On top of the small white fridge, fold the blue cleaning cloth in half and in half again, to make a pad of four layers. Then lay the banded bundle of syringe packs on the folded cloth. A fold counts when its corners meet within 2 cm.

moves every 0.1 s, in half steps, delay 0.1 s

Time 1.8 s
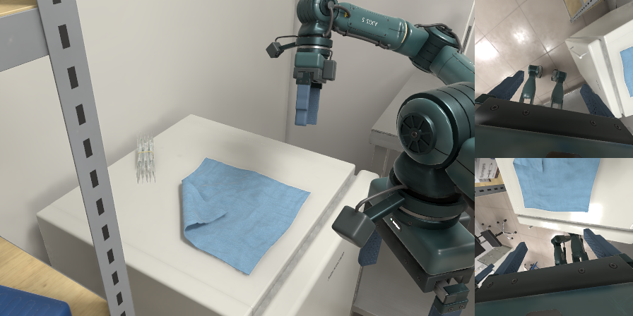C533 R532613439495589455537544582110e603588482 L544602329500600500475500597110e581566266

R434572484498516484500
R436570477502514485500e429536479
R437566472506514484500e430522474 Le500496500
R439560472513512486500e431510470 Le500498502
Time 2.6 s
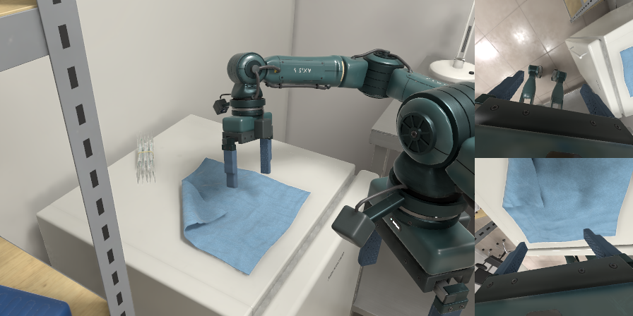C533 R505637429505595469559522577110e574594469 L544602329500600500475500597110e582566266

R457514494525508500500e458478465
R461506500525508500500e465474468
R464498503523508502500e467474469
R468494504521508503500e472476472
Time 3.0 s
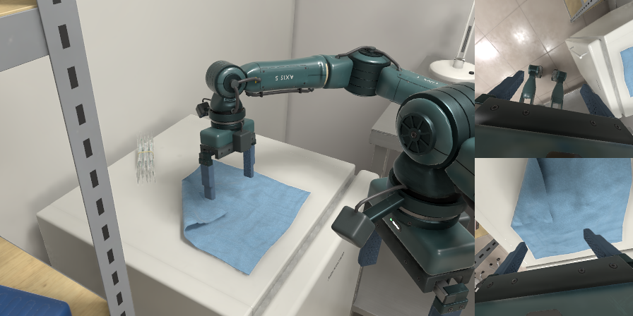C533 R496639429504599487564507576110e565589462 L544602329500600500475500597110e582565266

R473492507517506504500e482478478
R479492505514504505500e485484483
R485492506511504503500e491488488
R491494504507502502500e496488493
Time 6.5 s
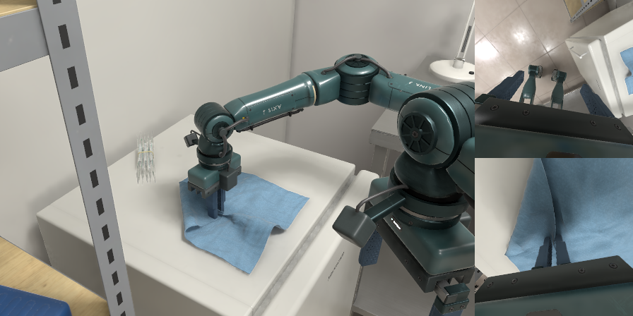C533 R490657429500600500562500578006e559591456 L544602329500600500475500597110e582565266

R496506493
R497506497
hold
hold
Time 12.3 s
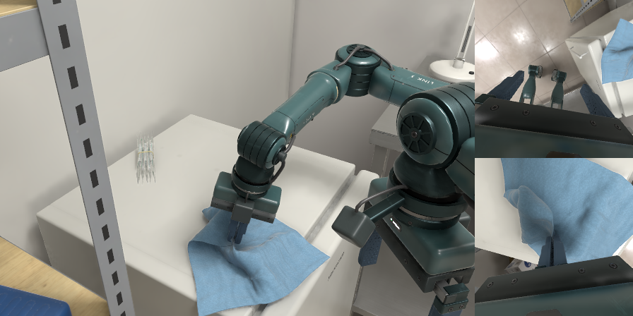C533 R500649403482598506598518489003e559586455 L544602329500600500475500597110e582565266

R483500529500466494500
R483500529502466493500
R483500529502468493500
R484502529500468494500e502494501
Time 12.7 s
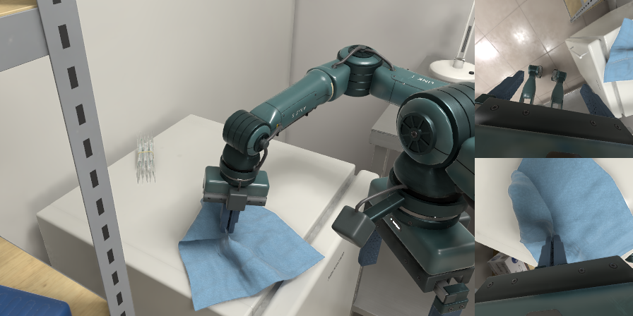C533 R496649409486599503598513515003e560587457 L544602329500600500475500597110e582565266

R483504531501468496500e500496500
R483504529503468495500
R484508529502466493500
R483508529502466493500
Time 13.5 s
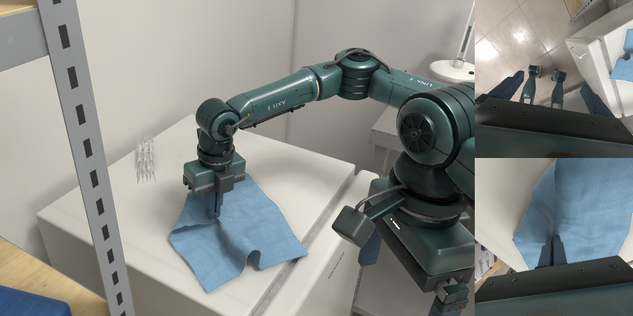C533 R489651422495600500580504560003e558588454 L544602329500600500475500597110e582566266

R484510527500470494500
R487508524501472496500
R490506517501480498500
R493504512501488498500
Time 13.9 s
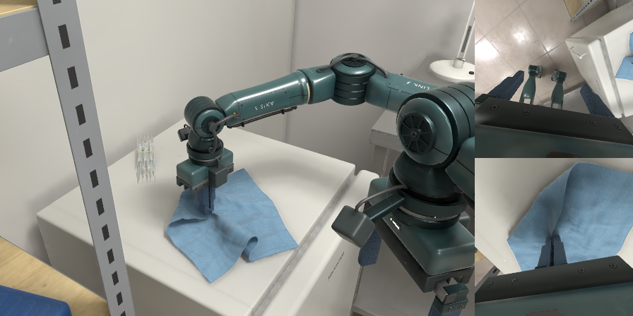C533 R485653427499600500565500576003e556590452 L544602329500600500475500597110e582566266

hold
R498500500500498500500
R500500500
hold
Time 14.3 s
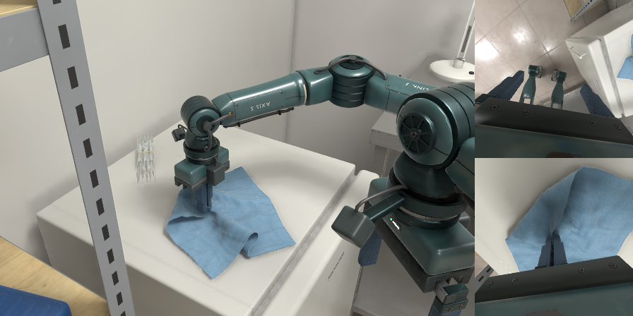C533 R485654428500600500562500578003e556590451 L544602329500600500475500597110e582566266

R500502500
R500508500
R500516500
R500520500
R500518500500500500509
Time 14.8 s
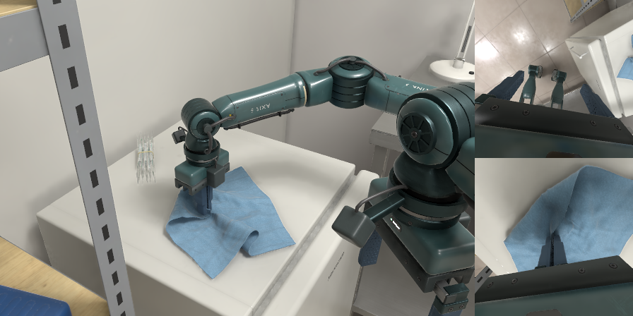C533 R485656428500600500562500578003e556591451 L544602329500600500475500597110e582566266

R500510500
hold
hold
hold
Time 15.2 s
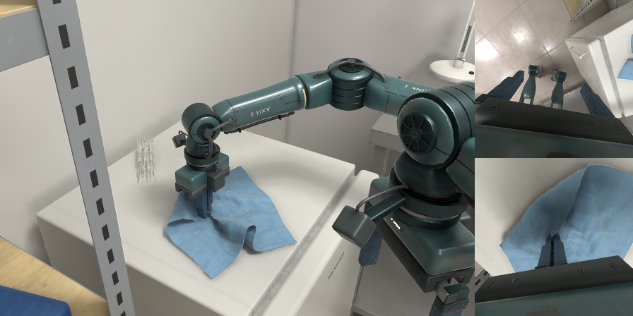C533 R485657428500600500562500578007e556592451 L544602329500600500475500597110e582566266

hold
R500504500500500500512
hold
hold
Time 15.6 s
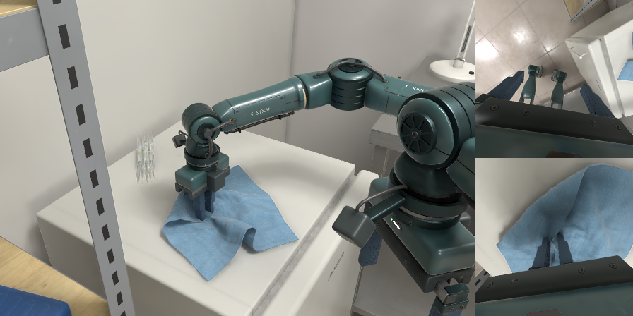C533 R485657428500600500562500578023e556592451 L544602329500600500475500597110e582566266

hold
R500504500502500500513
hold
hold
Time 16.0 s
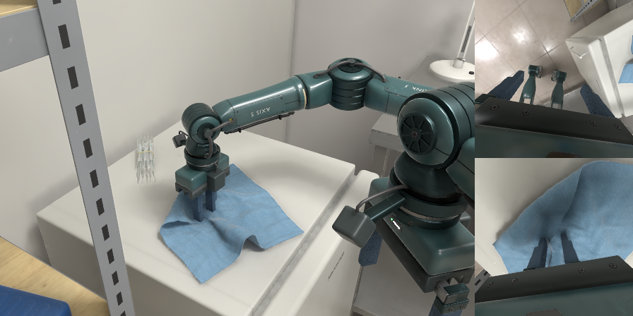C533 R485657428500600501562500578036e556592451 L544602329500600500475500597110e582566266

hold
R500504500
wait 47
R500502500
R500488500
R500470500
R500450500
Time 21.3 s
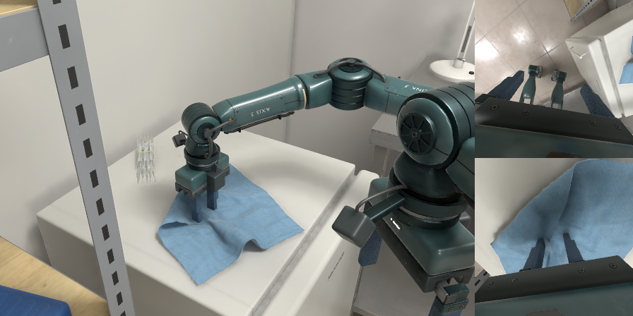C533 R485656428500600501562499578036e556590451 L544602329500600500475500597110e582566266

R502440500
R500448500
R500464500
R500482500
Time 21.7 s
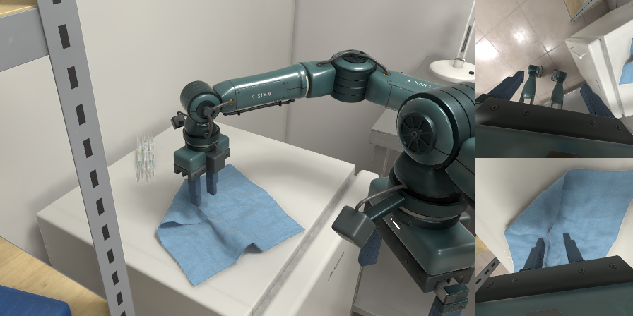C533 R485644428500600501562499578036e556587451 L544602329500600500475500597110e582566266

R500494500
hold
hold
R500500500500520500496
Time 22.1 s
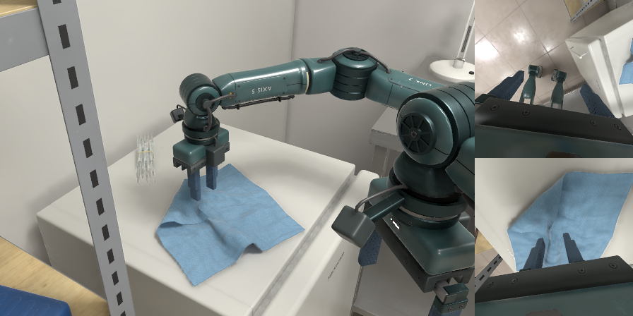C533 R485643428500600501562499578036e556586451 L544602329500600500475500597110e582566266

R500500500498542500500
R500502500498566500500e500494500
R500502500500586500500
R500500500500594500500
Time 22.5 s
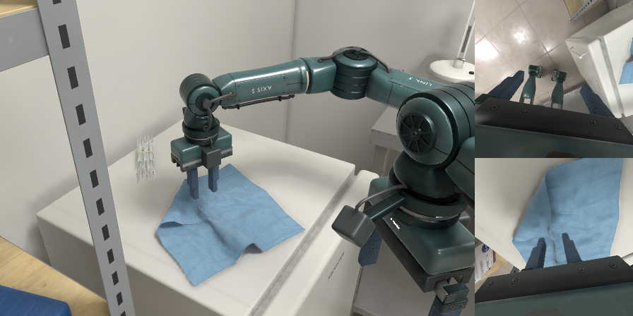C533 R485643428500600501591500541032e556586451 L544602329500600500475500597110e582565266

R500500500500596500500
R500500500500596500500
R500500498500596500500
R500500500500596500500e500494498
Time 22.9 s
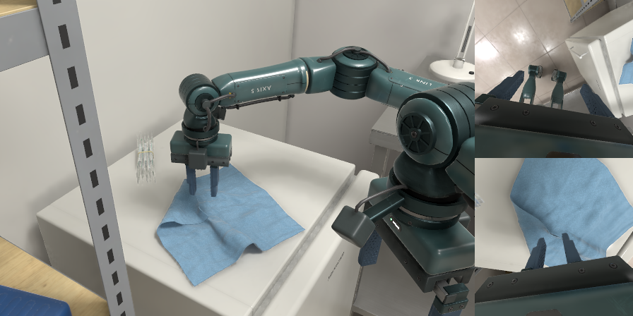C533 R485643428501600501595500470032e556586451 L544602329500600500475500597110e581565266

R500500500500596500500
R500498500500596502500
R500500500500592502500
R500500502500574500500
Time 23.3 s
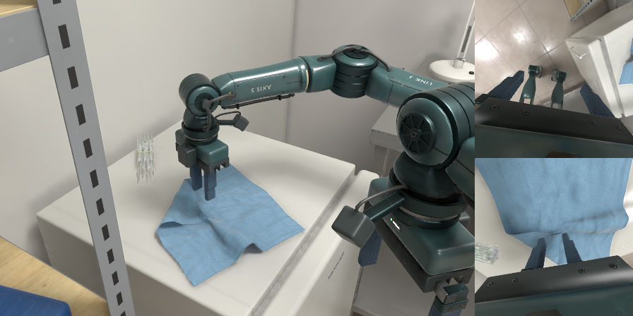C533 R485643428500600501552501414032e556585451 L544602329500600500475500597110e581565266

R500500500500554500500
R500500500500528500500
R500500500500508500500
hold
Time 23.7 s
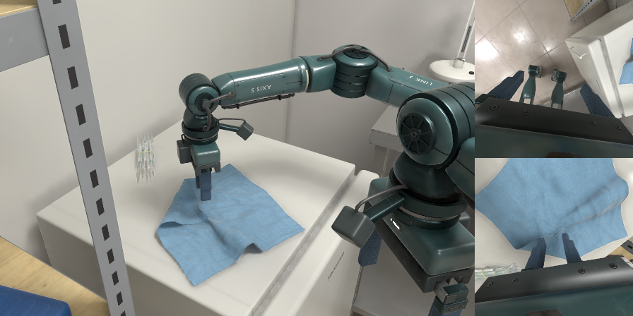C533 R485643428500600501529501404032e556585451 L544602329500600500475500597110e581565266

hold
R498512492498502500500
R494526485
R491538480498502500500
R488546476498504500500e484508479
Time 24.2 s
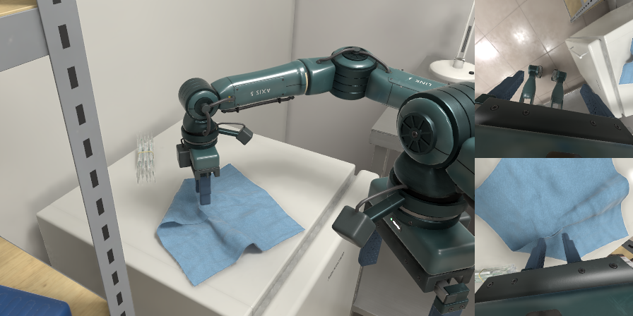C533 R484647426500600500528500404032e555587449 L544602329500600500475500597110e581565266

R491546480e485510481
R495536487500502500500
R497528495
R498520499
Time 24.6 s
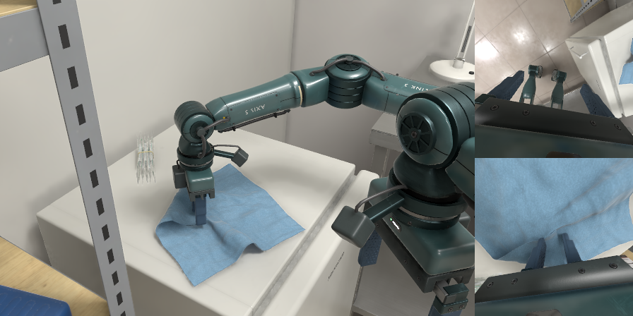C533 R482656422501600499526499403032e552589446 L544602329500600500475500597110e582565266

R500510500
hold
R500502500498500500497
R500502500498500500490
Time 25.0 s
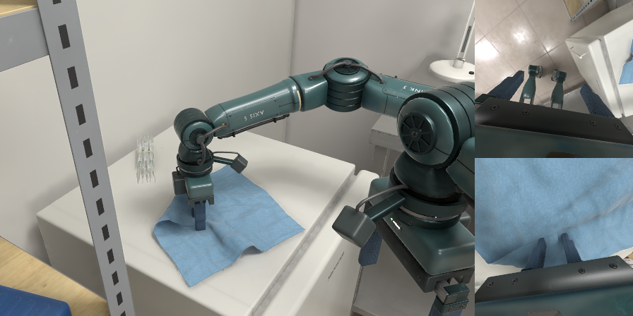C533 R482657422500600499526499403032e552590446 L544602329500600500475500597110e582566266

hold
R502502500500500500509
hold
hold
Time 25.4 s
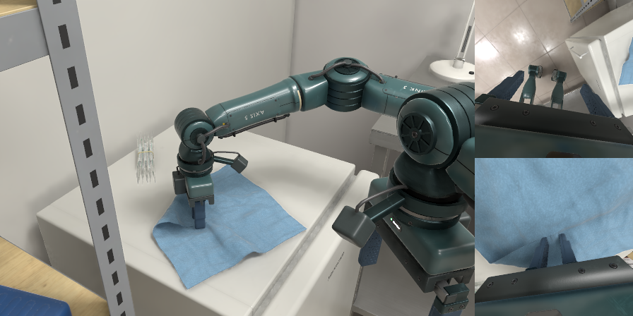C533 R482657422500600499526499403029e553590446 L544602329500600500475500597110e582566266

hold
R498502507500500498490
R497502511500500498490
R497502511500500500490
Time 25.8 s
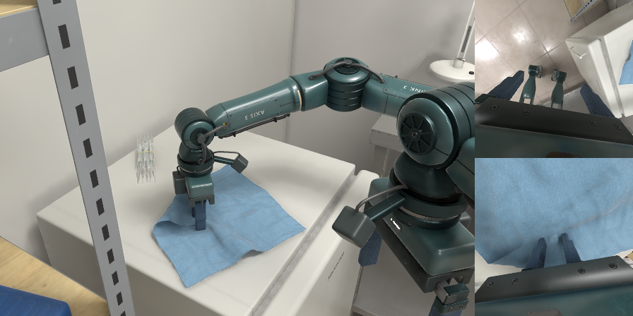C533 R482657423501600499525498403026e552590446 L544602329500600500475500597110e582566266

R497502511500500500490
R497502513500500500490
R499502511500500500494
R498502509500500500495
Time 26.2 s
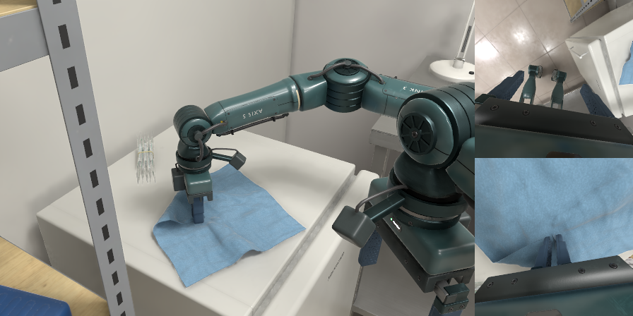C533 R481657426501600499525499403007e553590446 L544602329500600500475500597110e582566266

R499504502
hold
R500500500
R500488500
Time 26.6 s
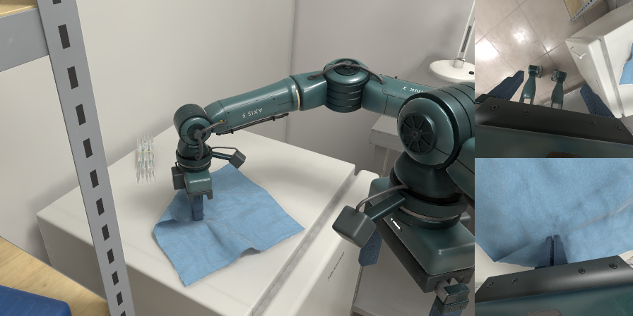C533 R481657426501600499526499403003e553590446 L544602329500600500475500597110e582566266

R500474500
R500464498
R500468498
R500480500
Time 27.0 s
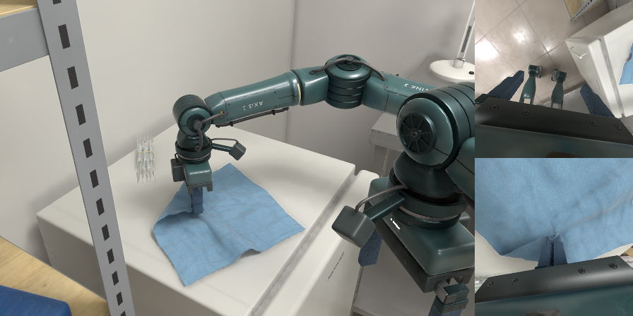C533 R481651426501600499526499403003e553588447 L544602329500600500475500597110e582566266

hold
hold
hold
R501496504500494502500
R502492510500488502500
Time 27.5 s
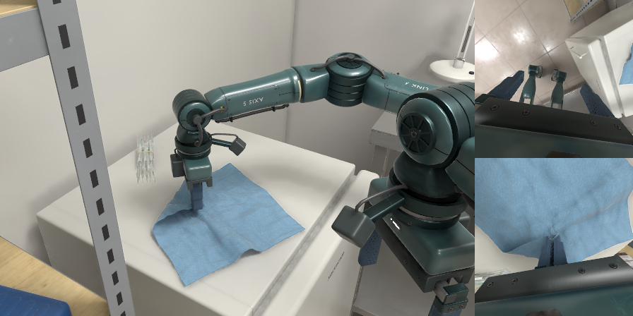C533 R481650426500600499526499403003e553587447 L544602329500600500475500597110e581566266

R506484517501480504500
R507480521501472504500
R508478525503470505500
R509478527503468505500
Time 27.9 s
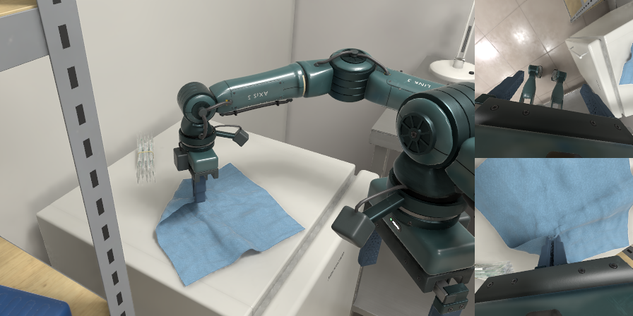C533 R482646430498600499542500409003e557586452 L544602329500600500475500597110e582566266

R509478527501466506500
R511480526501466504500
R511482528503466503500
R509484527503466505500
